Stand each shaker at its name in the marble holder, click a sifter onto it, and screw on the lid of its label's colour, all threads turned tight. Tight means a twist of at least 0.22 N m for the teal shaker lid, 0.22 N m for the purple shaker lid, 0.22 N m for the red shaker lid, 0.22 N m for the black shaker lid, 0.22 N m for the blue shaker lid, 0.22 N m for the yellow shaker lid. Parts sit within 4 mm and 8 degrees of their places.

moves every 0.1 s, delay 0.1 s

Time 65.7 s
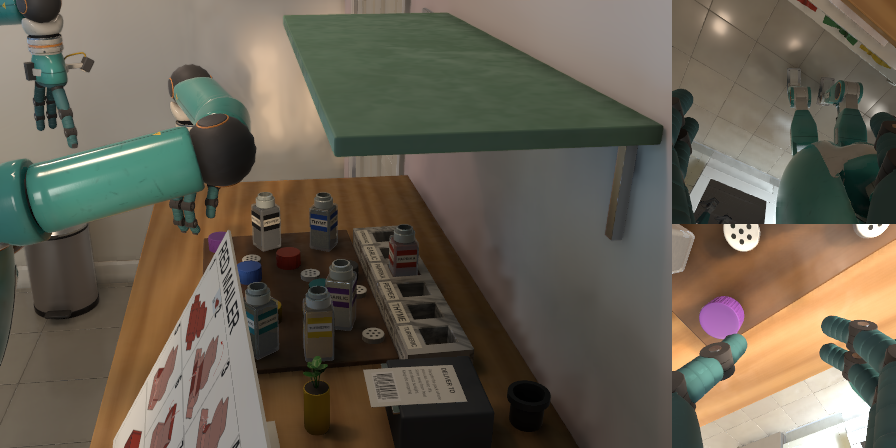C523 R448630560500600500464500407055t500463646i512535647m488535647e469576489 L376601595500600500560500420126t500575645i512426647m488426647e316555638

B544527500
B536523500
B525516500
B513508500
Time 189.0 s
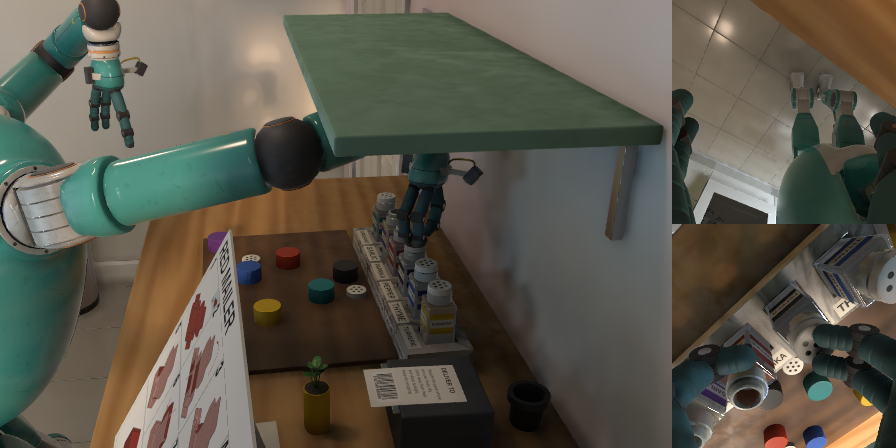C523 R541625521491598484453481414038t500472629i512528634m488528634e490577483 L395607612500600500560500420126t500575645i512426647m488426647e350582662

R490499492509506507500i500501501m500500499
R487500491512508509500i500501500m500499497
R486501493512507509500i500502499m500499496
R486501495511506508500i500503500m500499497
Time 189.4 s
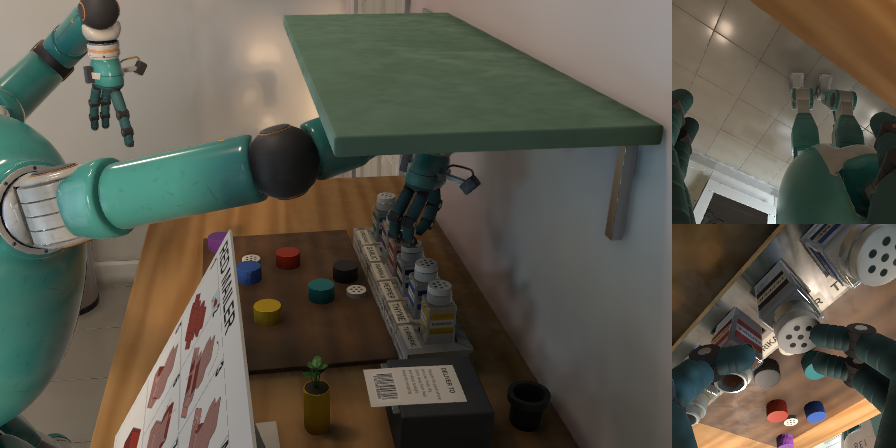C523 R536624519481598499447489416037t500472629i512525633m488527633e489577476 L395607612500600501560500420126t500575645i512426647m488426647e350581662

R485501498510504506500i500504500
R484500501509503504500
R481498508507501502500i500500498
R476499516506499499500i500499498
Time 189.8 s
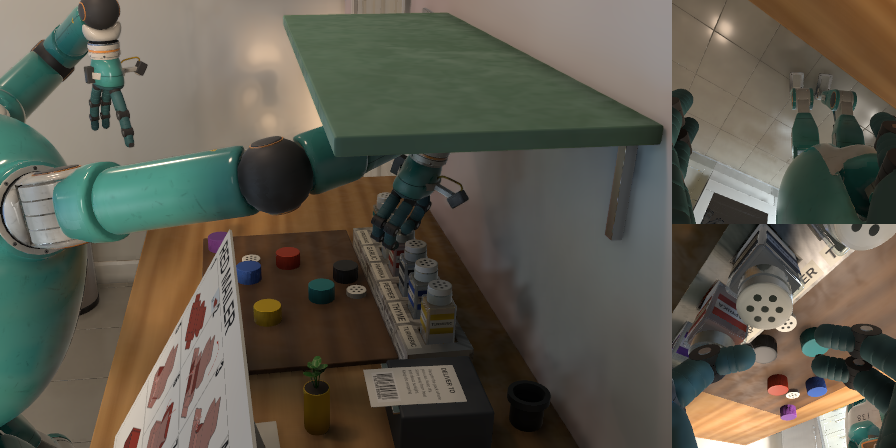C523 R529624519474596514443496418038t500472629i512528632m488526631e487578467 L395607612500600501560500420126t500575645i512426647m488426647e350581662

R472505525501497495500
R472510531496495491500e499493502
R474516536493494487500
R477520536491495485500
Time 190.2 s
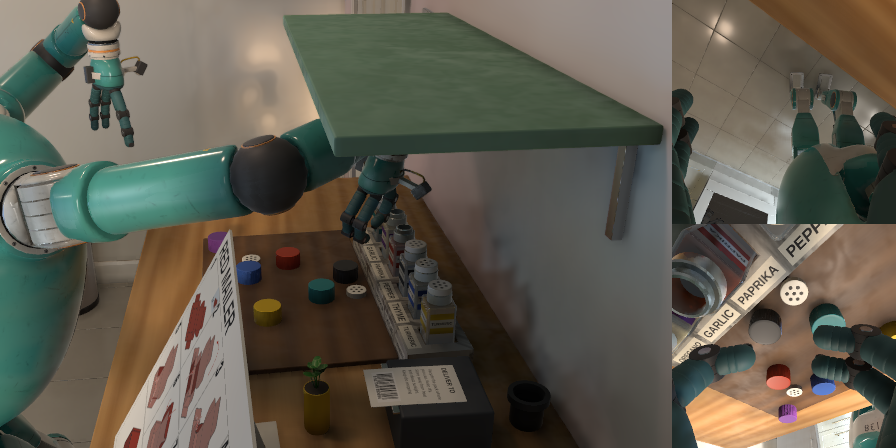C523 R519626528480597513447500415038t500472629i512527631m488526631e485577463 L395606612500600501560500420126t500575645i512426647m488426647e350581662

R483519528492497487500
R490513519494498490500
R495507509497499495500
hold
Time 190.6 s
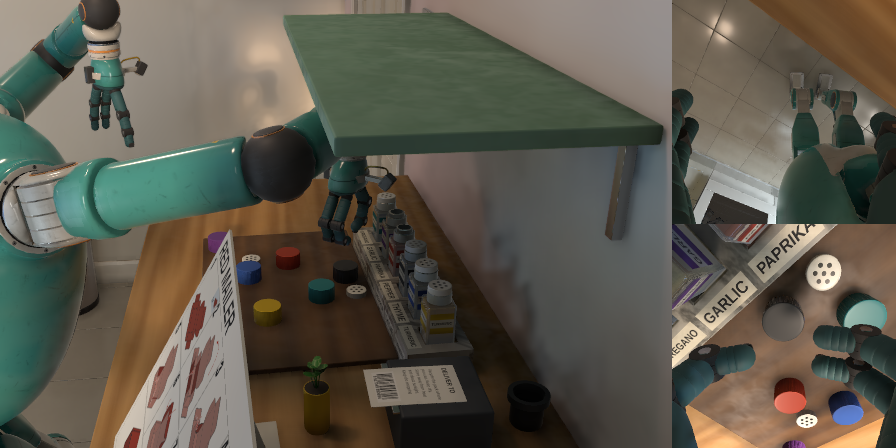C523 R512634542500600500452500412038t500472629i512527631m488526631e487576471 L395607612500600501560500420126t500575645i512426647m488426647e350581662

hold
hold
Rt500499503i500501502m500502502
Rt500490510i500511510m500512510
Rt500473517i500529516m500529516
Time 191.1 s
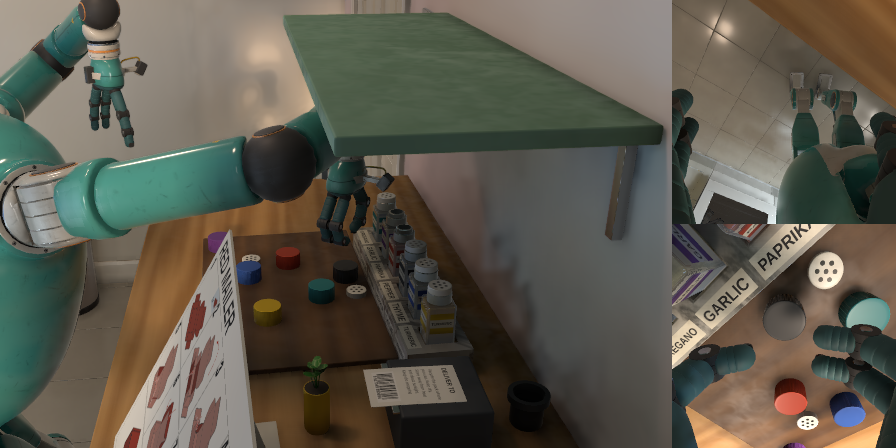C523 R512634542500600500452500412038t500472630i512527631m488527631e488576471 L395607612500600501560500420126t500575645i512426647m488426647e350581662

Rt500460514i500536514m500536514
Rt500466506i500530506m500530506
Rt500479499
Ri500510499m500510499
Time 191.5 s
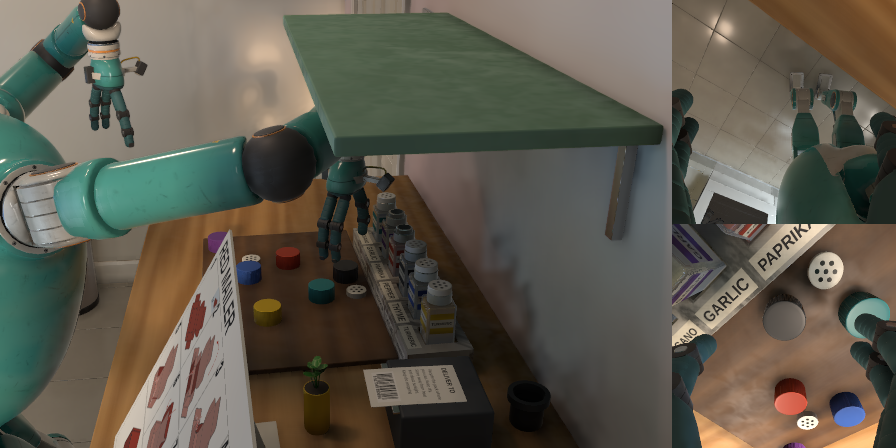C523 R512634542500600500452500412113t500434647i512564648m488564648e488576471 L395607612500600501560500420126t500575645i512426647m488426647e350581662

Rm500506499
hold
R500500500498499497500t500509500i500491500m500491500
R498500500496498492500t500512500i500488500m500488500
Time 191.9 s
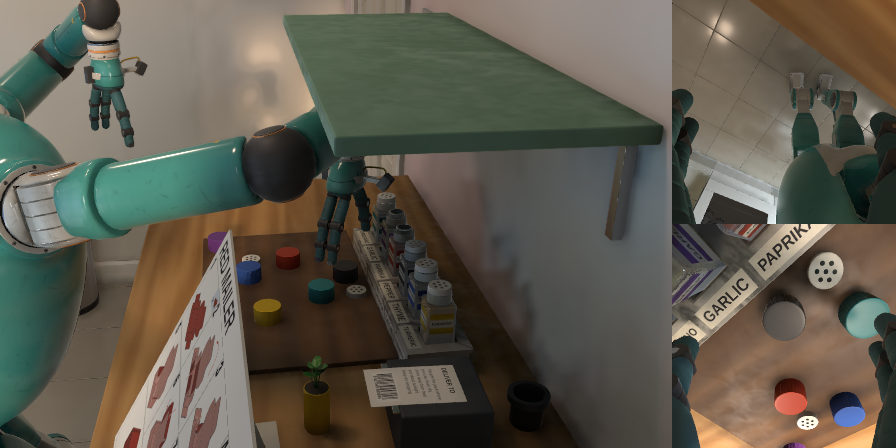C523 R512634542500600500452500412126t500426646i512574647m488574647e488576471 L395607612500600501560500420126t500575645i512426647m488426647e350581662

R496499501493497487500t500512499i500490499m500489499
R496498501491496483500t500508499i500490499m500490499
R497498501491496481500t500506500i500489500m500489500
R498498501491496480500t500505500i500488500m500488500
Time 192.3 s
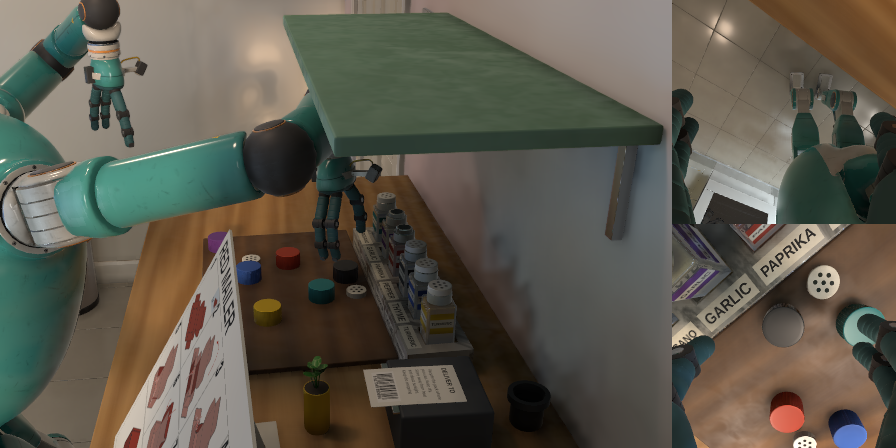C523 R511633542518598491456500410103t500439645i512560647m488559647e488574474 L395607612500600501560500420126t500575645i512426647m488426647e350581662

R499499501492496482500t500506500i500488500m500488500
R500502502493497485500t500507500i500488500m500488500
R500506501495498489500t500508500i500488500m500488500
R500511501497499494500t500508500i500488500m500489500
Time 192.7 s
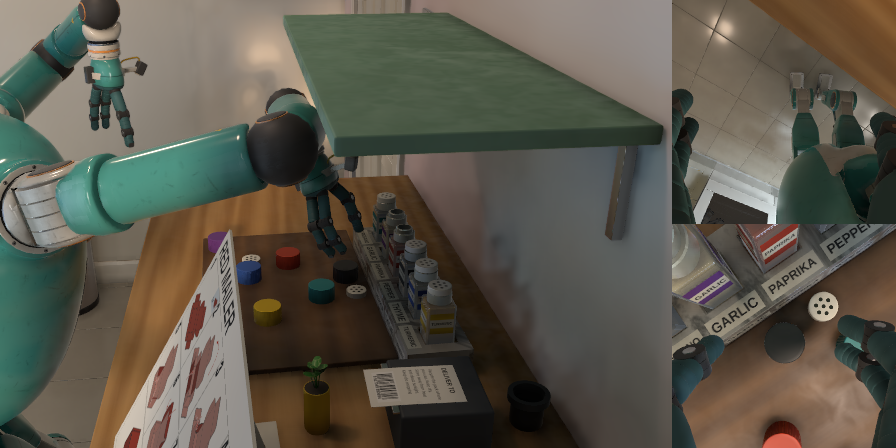C523 R511633542544588481461500408082t500446645i512545647m488545647e488573479 L395607612500600501560500420126t500575645i512426647m488426647e350581662

R500511500t500509500i500495500m500495500
R500506500500500499500t500509500i500495500m500496500
Rt500509500
Rt500502500m500497500
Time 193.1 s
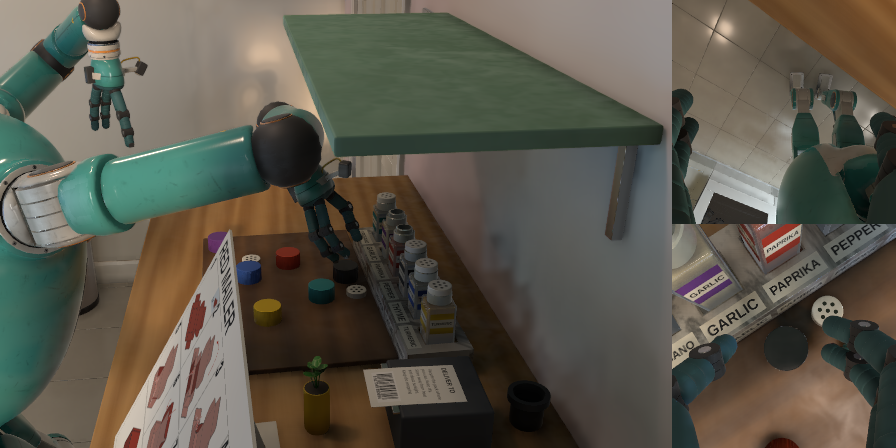C523 R511636542549585480462500408062t500457646i512536647m488536647e489575481 L395607612500600501560500420126t500575645i512426647m488426647e350581662

Rt500513498i500489498m500488498
Rt500502500i500498500m500498500
R500506500t500513498i500492499m500492499e500500502
R500517501t500499501i500505501m500505501e501502504
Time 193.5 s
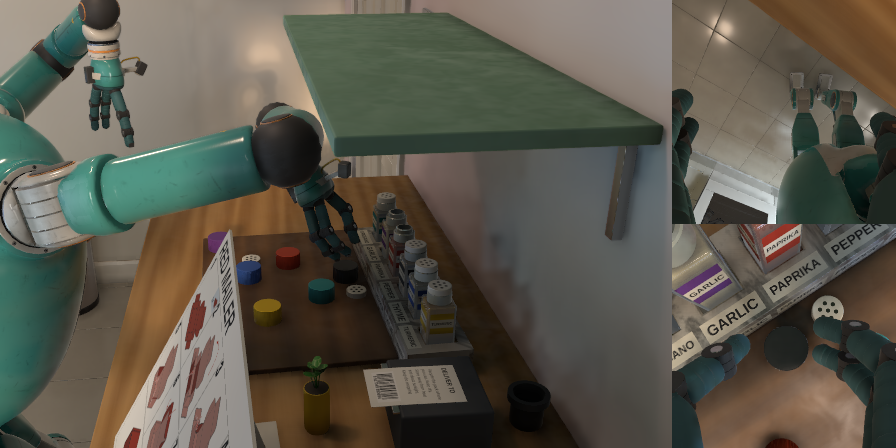C523 R511636542549585480462500408045t500467645i512529646m488529646e489575481 L395607612500600501560500420126t500575645i512426647m488426647e350581662

R500523501e502506505
R500523500t500495501e503510504
R499517500
R500507500500500500500
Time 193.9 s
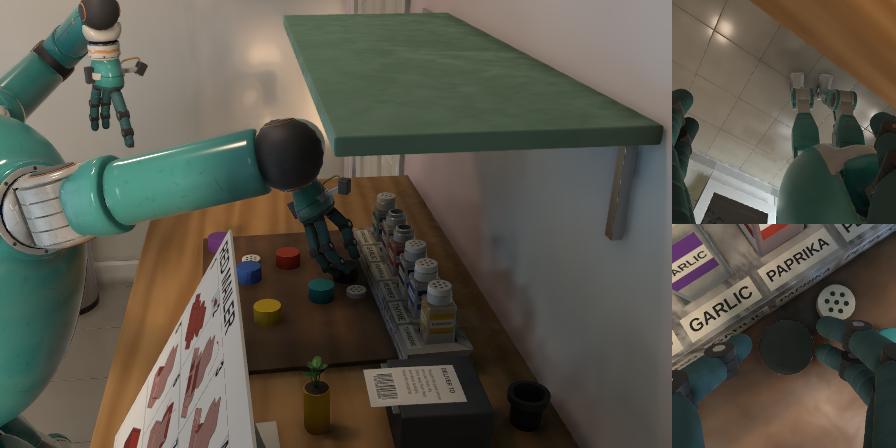C523 R511645542549585479462500408049t500466646i512533647m488532647e490577483 L395607612500600501560500420126t500575645i512426647m488426647e350581662

R500502500
hold
hold
Rt500505500i500495500m500495500
hold
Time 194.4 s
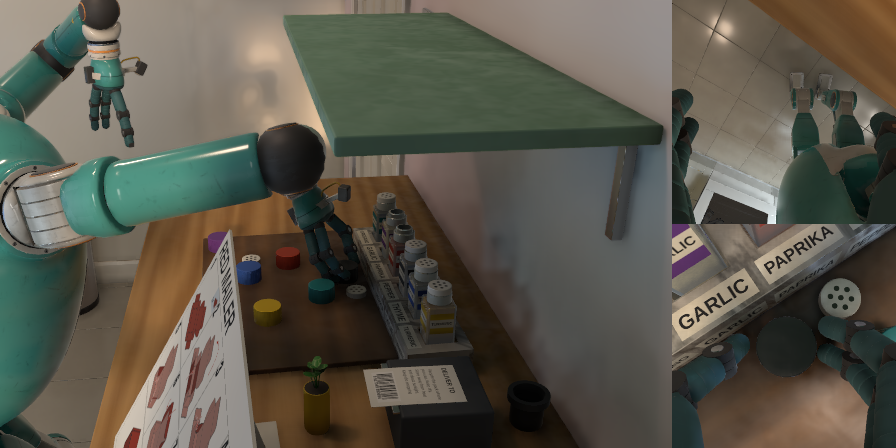C523 R511647542549585479462500408051t500465646i512533647m488533647e490578483 L395607612500600501560500420126t500575645i512426647m488426647e350581662

Rt500505500i500495500m500495500
Rt500505500i500494500m500494500
Rt500505500i500494500m500495500
Rt500501500i500494500m500499500
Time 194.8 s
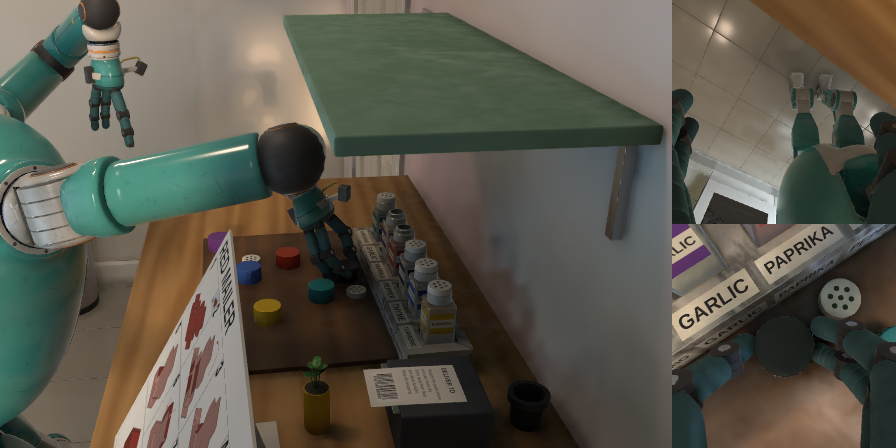C523 R511647542549585479462500408039t500471646i512526647m488528647e490578483 L395607612500600501560500420126t500575645i512426647m488426647e350581662

Ri500494500
Rt500514496i500491497m500489497
Rt500527490i500483494m500480494
Rt500536484i500475490m500473490
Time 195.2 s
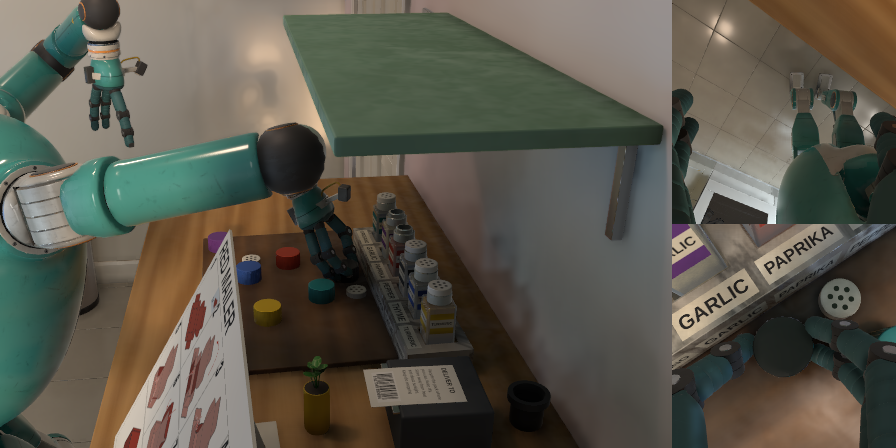C523 R511647542549585479462500408035t500472646i512523647m488526647e490578483 L395607612500600501560500420126t500575645i512426647m488426647e350581662

R500494500t500534484i500475490m500473490
R500483499m500472489
R500475496i500474489
R501475490499500500500
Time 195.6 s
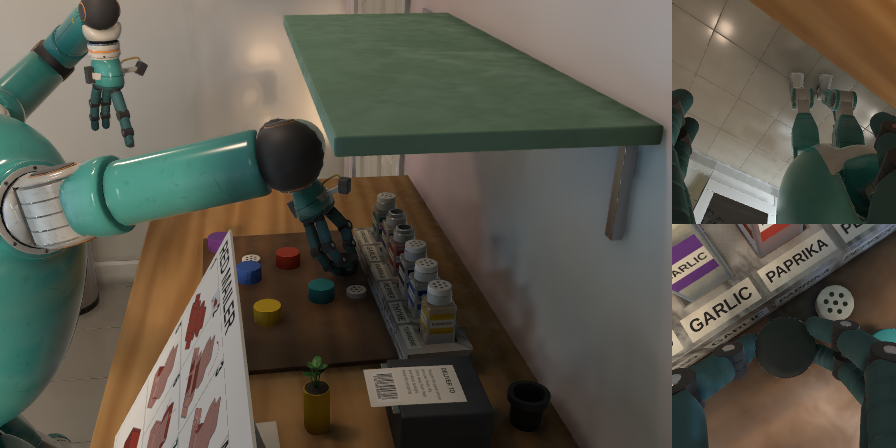C523 R511642542549585480462500408033t500474645i512523647m488526647e490577482 L395607612500600501560500420126t500575645i512426647m488426647e350581662

R503476480
R506475469498500499500
R507476465
R508481469499500500500
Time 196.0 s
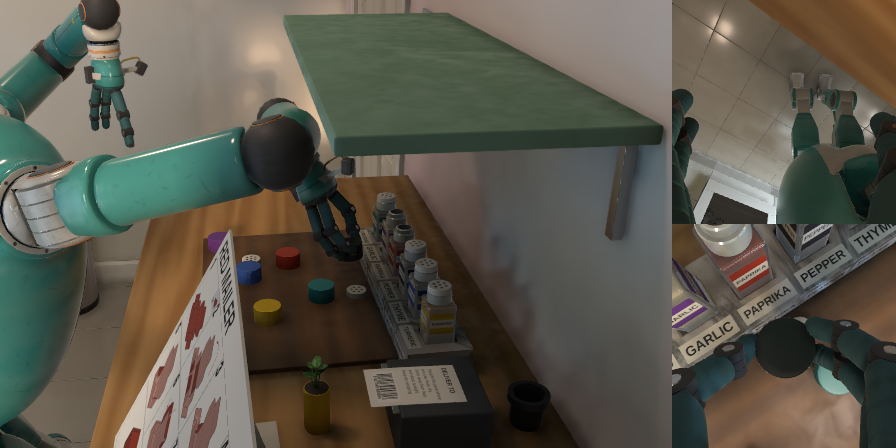C523 R513631532550584478462499408033t500474645i512523647m488526647e487573473 L395607612500600500560500420126t500575645i512426647m488426647e350581662

R506488480
R503494492
hold
hold
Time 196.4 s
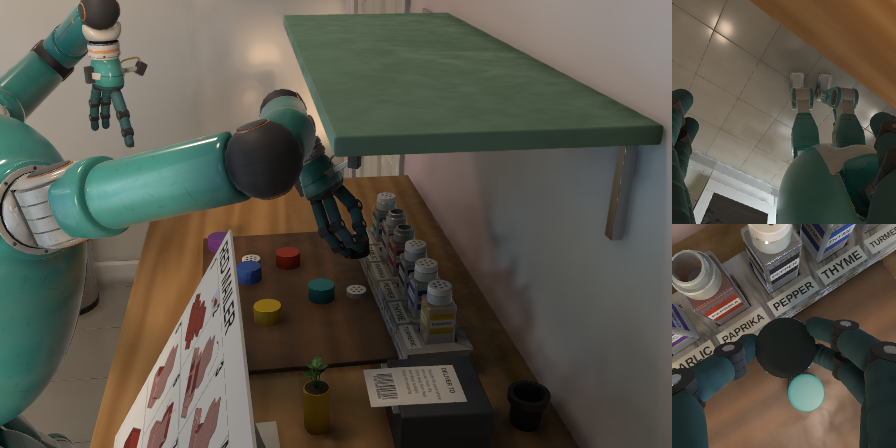C523 R515626525550584478462498408033t500474645i512523647m488526647e484572464 L395607612500600501560500420126t500575645i512426647m488426647e350581662

hold
B501502500
B505509500
B510517500
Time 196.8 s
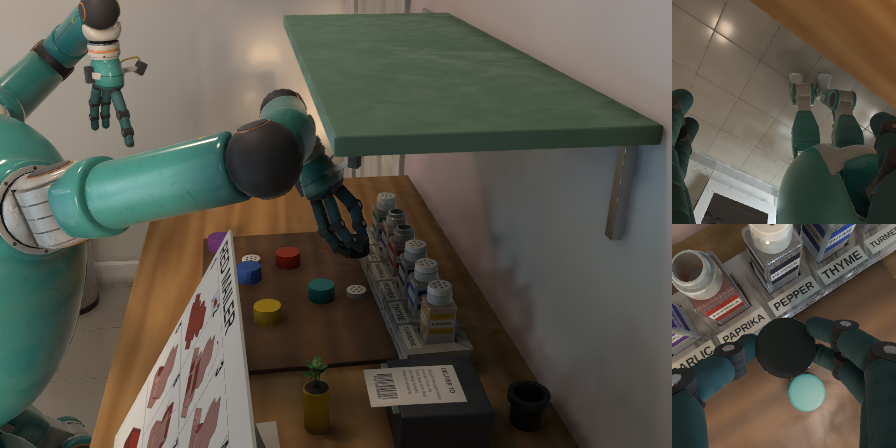C523 R515626525550584478462498408033t500474645i512523647m488526647e484572464 L395606612500600501560501420126t500575645i512426647m488426647e350581663

B515524500
B517528500
B516527500
B513522500
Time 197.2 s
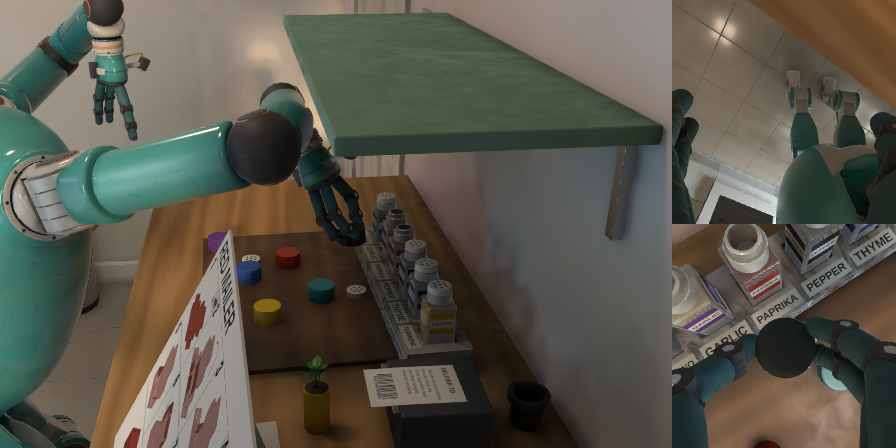C523 R513627538550584477462498408033t500474645i512523647m488526647e483572475 L394607625500600501560500420126t500575645i512426647m488426647e349581673

B509514500
hold
hold
hold
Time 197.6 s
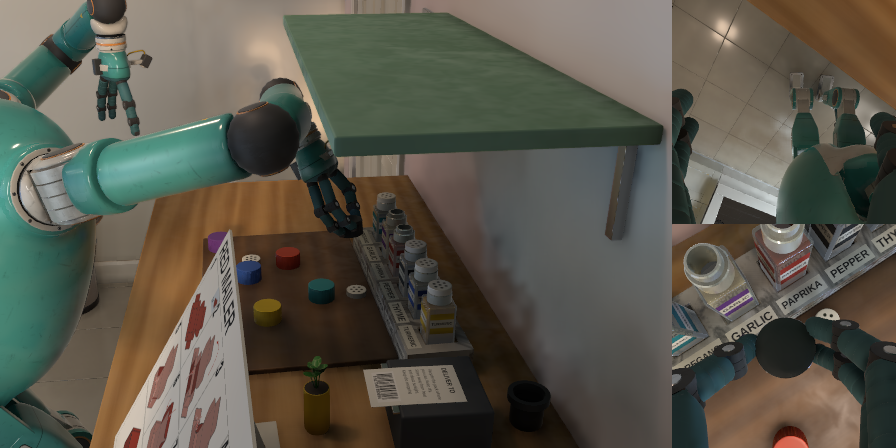C523 R513627544550584477462498408033t500474645i512523647m488526647e482572483 L393607632500600500560500420126t500575645i512426647m488426647e348581681

hold
hold
hold
hold
